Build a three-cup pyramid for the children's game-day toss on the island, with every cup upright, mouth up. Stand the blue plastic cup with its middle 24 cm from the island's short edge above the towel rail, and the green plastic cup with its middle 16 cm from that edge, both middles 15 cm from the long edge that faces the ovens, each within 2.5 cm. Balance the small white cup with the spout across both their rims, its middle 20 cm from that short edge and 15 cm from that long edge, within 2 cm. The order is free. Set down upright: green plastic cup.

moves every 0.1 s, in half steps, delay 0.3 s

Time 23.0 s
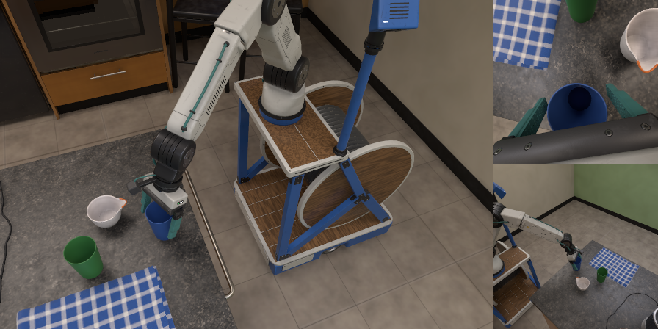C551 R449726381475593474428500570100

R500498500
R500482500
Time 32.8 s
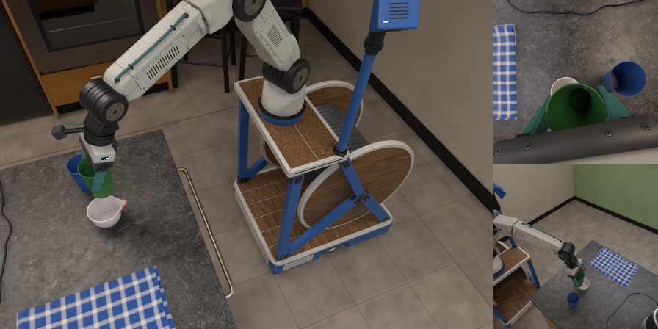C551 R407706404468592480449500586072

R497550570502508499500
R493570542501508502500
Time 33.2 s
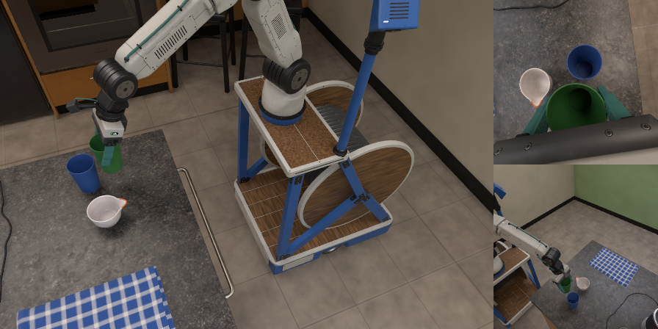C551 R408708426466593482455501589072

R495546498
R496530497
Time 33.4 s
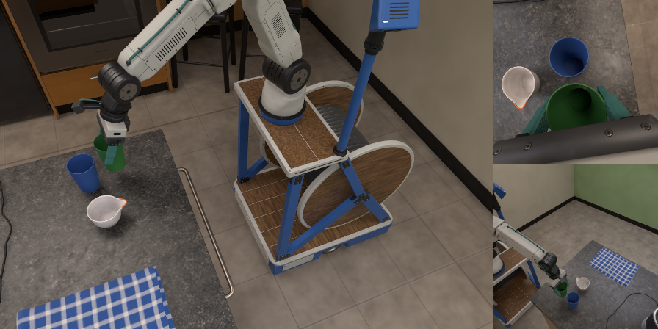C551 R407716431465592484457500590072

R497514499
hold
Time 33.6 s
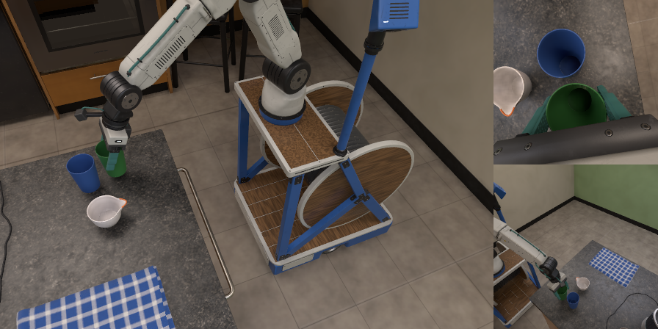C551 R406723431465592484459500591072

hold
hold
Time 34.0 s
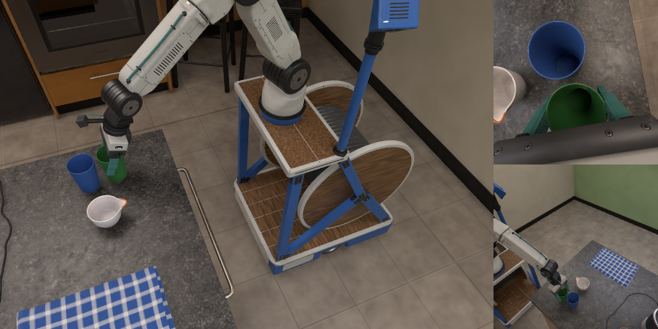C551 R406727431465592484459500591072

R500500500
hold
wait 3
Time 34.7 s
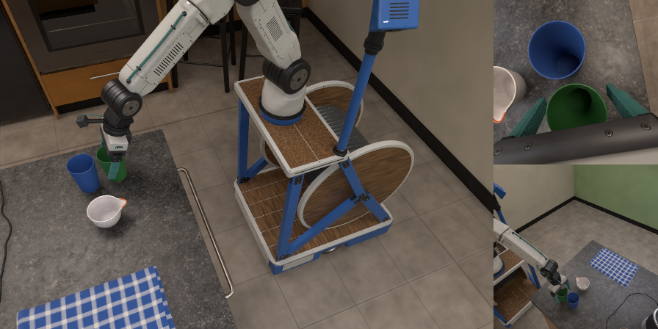C551 R406727431465592484459500591100

hold
R500456500
R501412497
R505394488500496500500
R511408471502494499510
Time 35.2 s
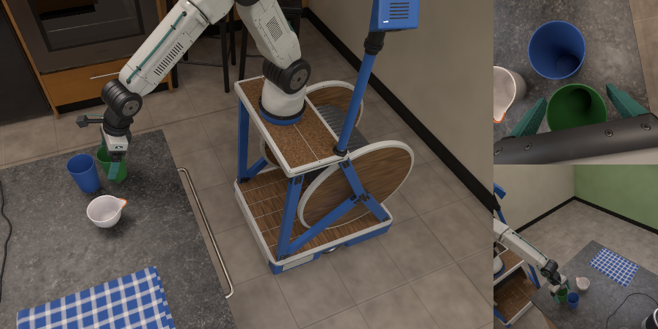C551 R406727431465592484459500591100

R524440439502492499500
R533476411502490499500
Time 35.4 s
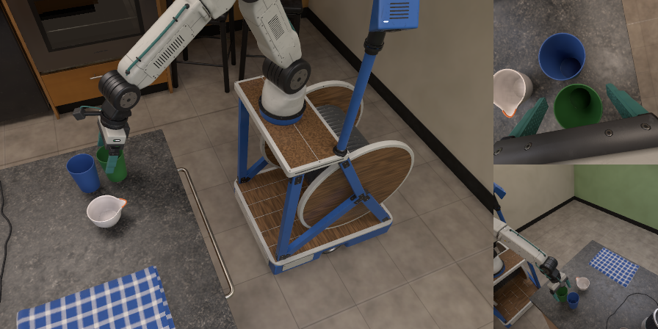C551 R406714430465592484459500591100

R538498399500490500500
R537508400499490498500
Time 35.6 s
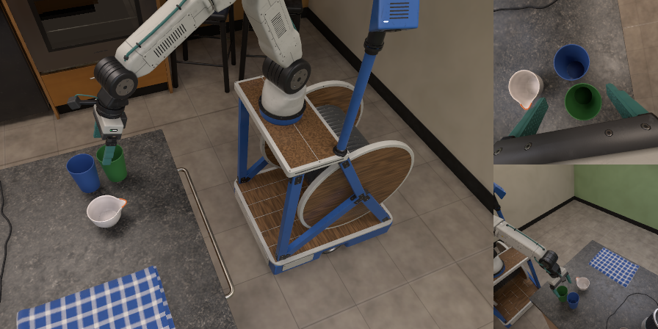C551 R407707428466592484457500590100

R523532408499490498500
R508558423500490500500
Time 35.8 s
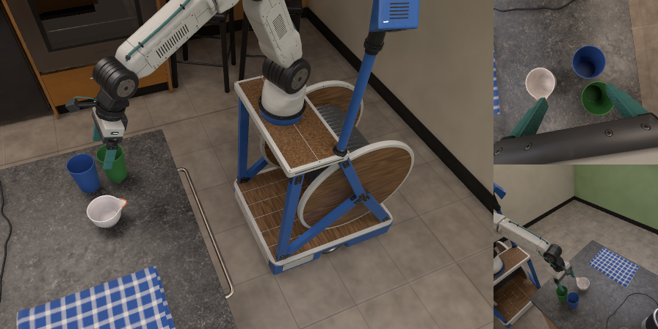C551 R411704418467593483453499589100

R490574448500490500500
R480572472499492498500
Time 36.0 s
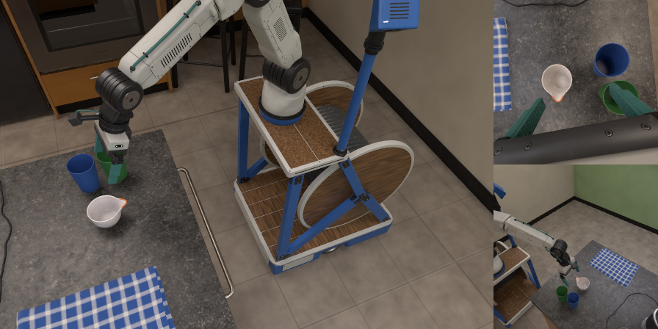C551 R416705405468593481449500586110

R485546490
R496514497498498501500
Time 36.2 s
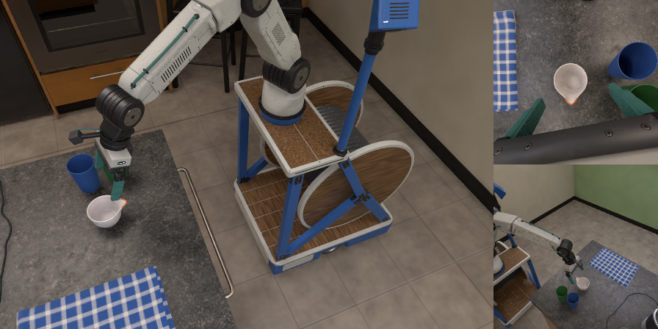C551 R416710399468593481447499585110

hold
hold
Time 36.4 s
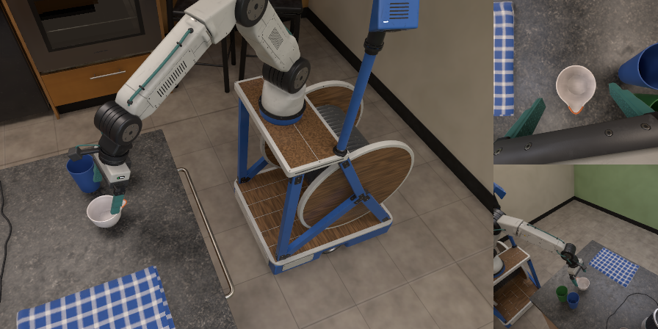C551 R414719395470593480444500583110

R491526496
R483552489
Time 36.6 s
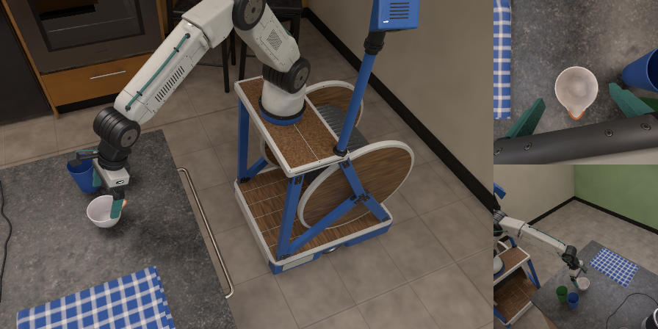C551 R413721395470593479444500583110

R479562486
R482552487
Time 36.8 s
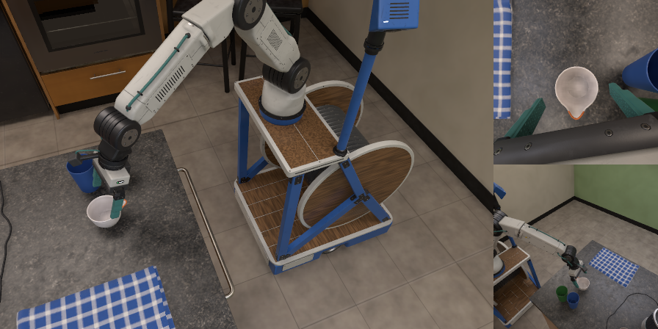C551 R413721395470593479444500583110

R486544492
R490532494
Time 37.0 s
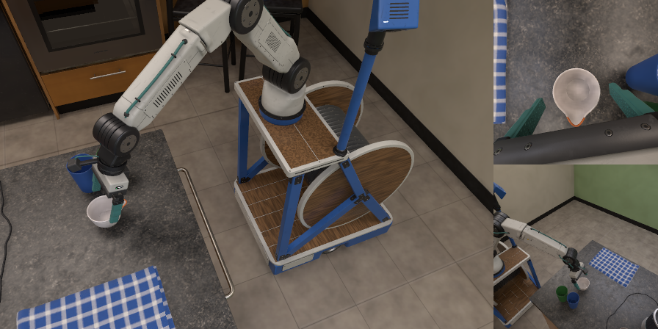C551 R411728393470593479444500583110

R494518497
hold
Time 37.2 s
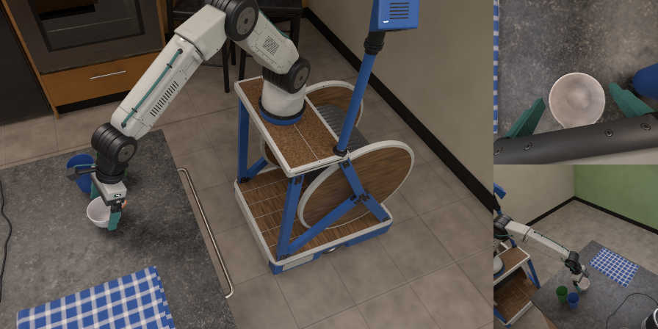C551 R409732392470593479444500583110

hold
hold
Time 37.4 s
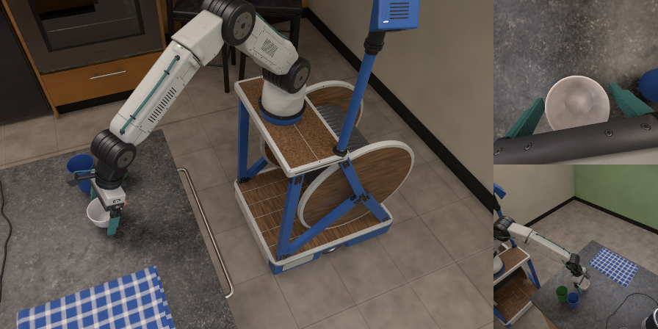C551 R408736391470593479444500583110

R500500500500500500469
hold
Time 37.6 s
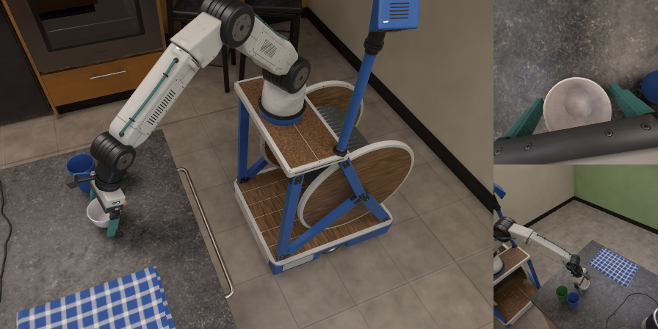C551 R408737391470593479444500583110

hold
hold
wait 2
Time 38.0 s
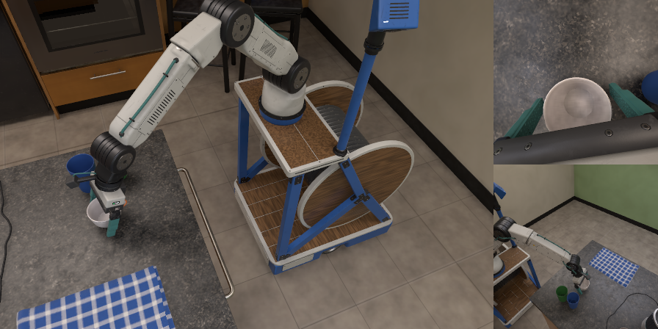C551 R408737391470593479444500583110

R501494502
R499472503
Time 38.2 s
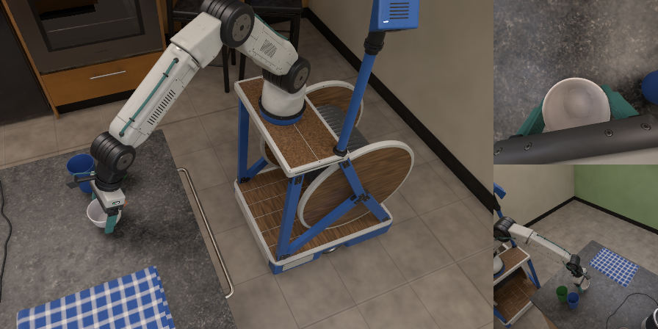C551 R408737391470593479444500583085

R498448505
R496436518
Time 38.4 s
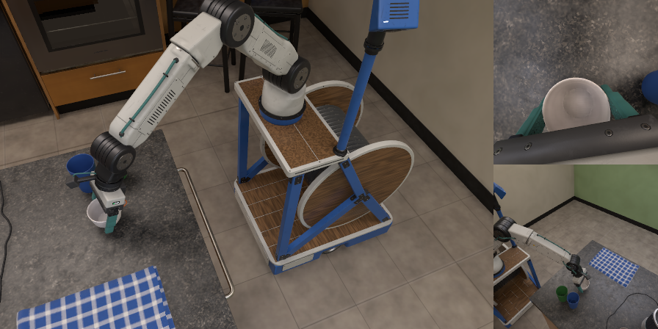C551 R408737391470593479444500583085

R494442526
R495464521
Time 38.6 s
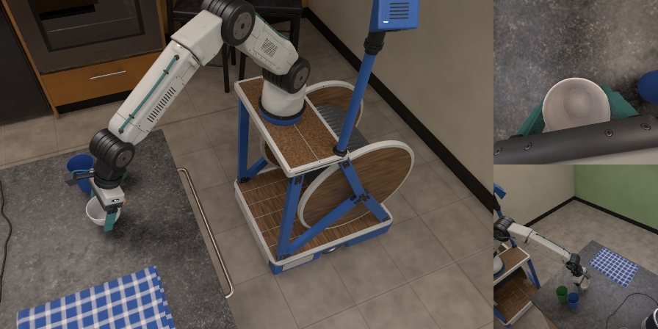C551 R408733391470593479444500583085

R499488507
hold
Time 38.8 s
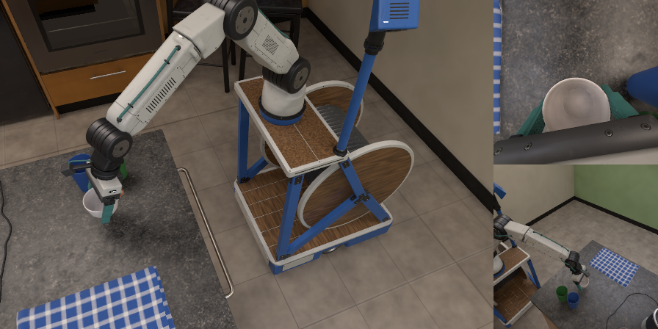C551 R407726394469593479444500583085

hold
R490466528500506500500
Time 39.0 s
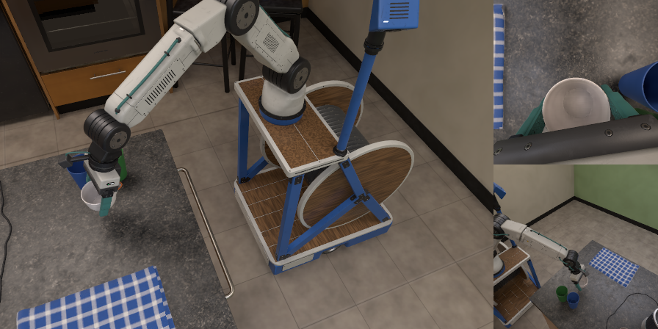C551 R407723396470593479444500583085

R482434558500512500500
R477420574500514500500
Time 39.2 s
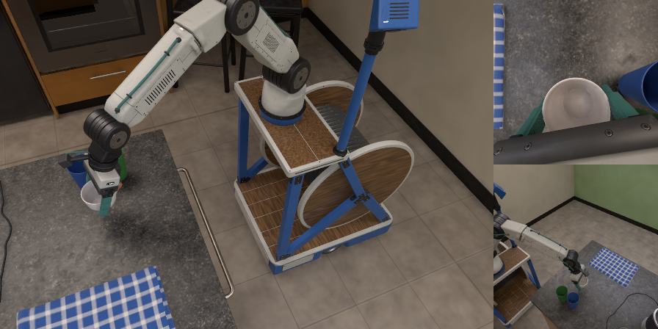C551 R407723396470593479444500583085

R476430577502514499500
R472444586500514500500
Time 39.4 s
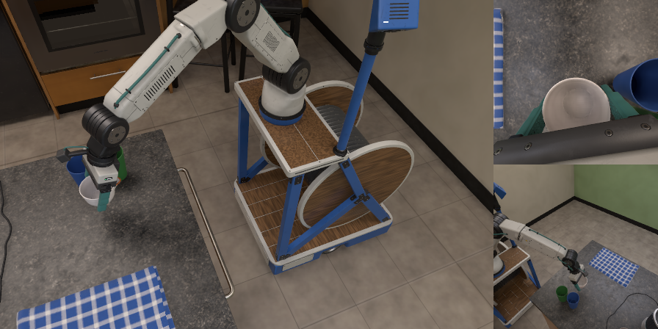C551 R405718400469593480446500584085

R473468588500514500500
R479504571502510499500
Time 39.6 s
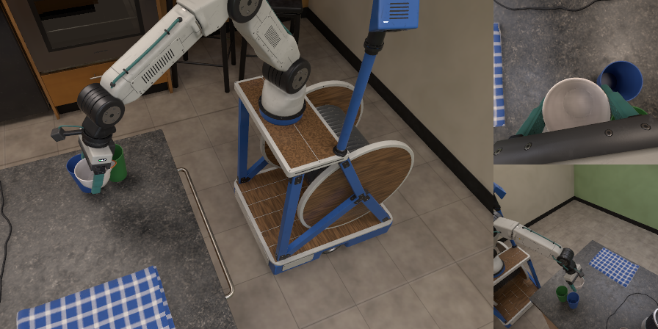C551 R403710408468593482451500587085

R486532546503506501500
R492542523501504502500
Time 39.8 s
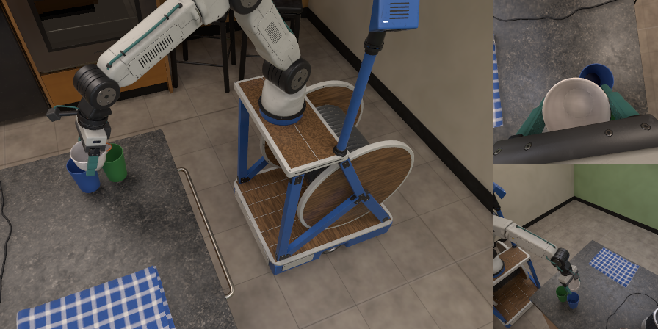C551 R399705417467593483456501590085

R498530508
R501518502
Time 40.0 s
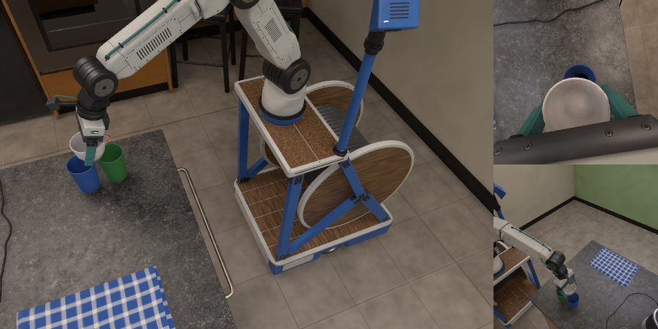C551 R397706424467593485458500591085

hold
hold
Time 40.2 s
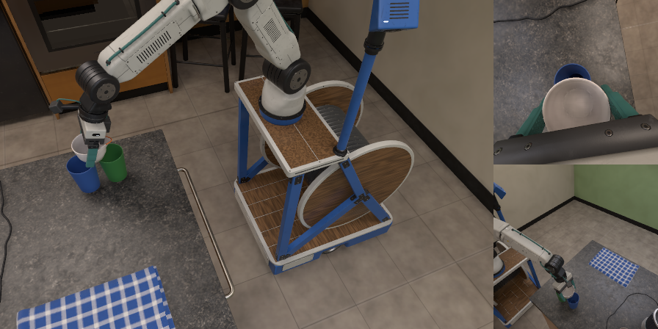C551 R397711426466593485460500591085

hold
R500500500500500500525
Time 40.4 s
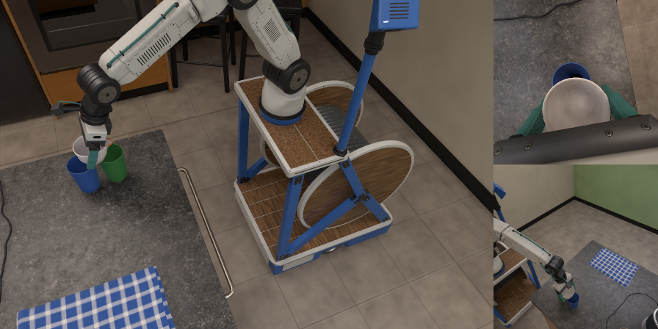C551 R397712426466593485460500591085

hold
hold
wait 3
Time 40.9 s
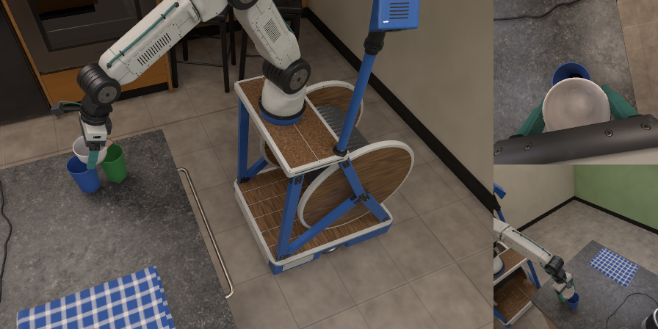C551 R397712426466593485460500591085

hold
hold
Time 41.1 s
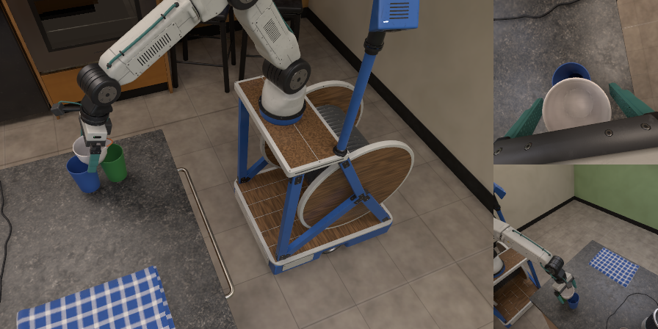C551 R397712426466593485460500591110

R511468503
R523438508
R533418514
R535422515
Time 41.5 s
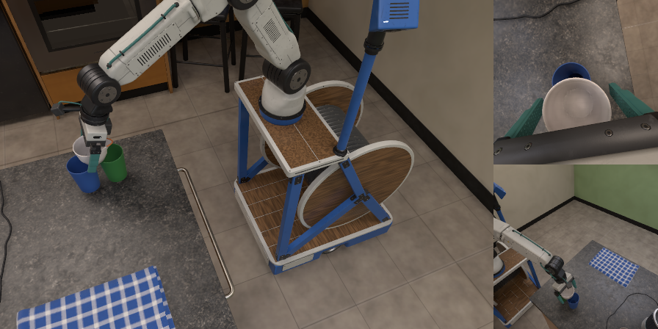C551 R397712426466593485460500591110

R538424516
R533440514
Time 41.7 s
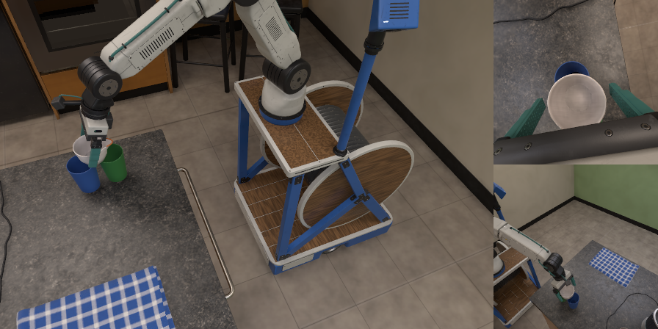C551 R399705427466593485460500591110

R521466509
R506490503
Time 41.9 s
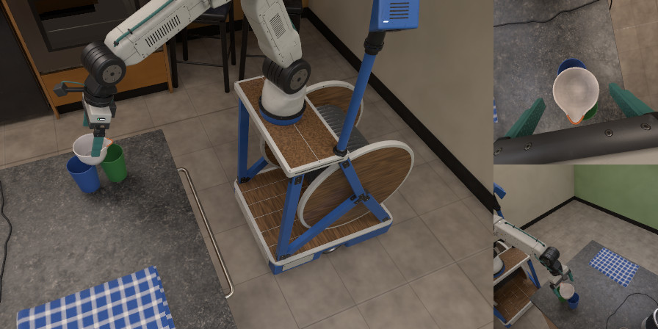C551 R403696429466593485460500591110

hold
hold
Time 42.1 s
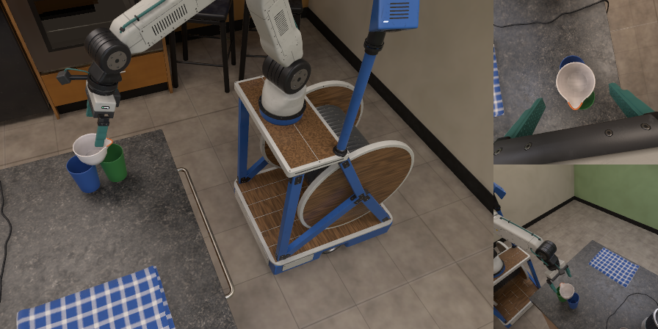C551 R407689431466593485460500591110

hold
hold
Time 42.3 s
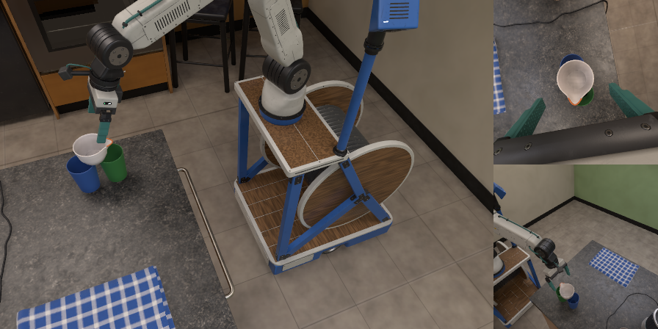C551 R408688431466593485460500591110

hold
hold
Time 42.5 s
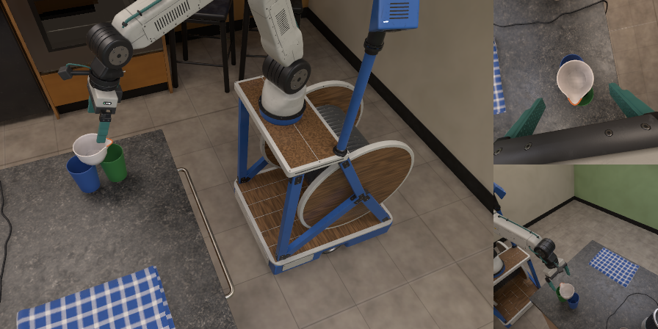C551 R408688431466593485460500591110

hold
hold
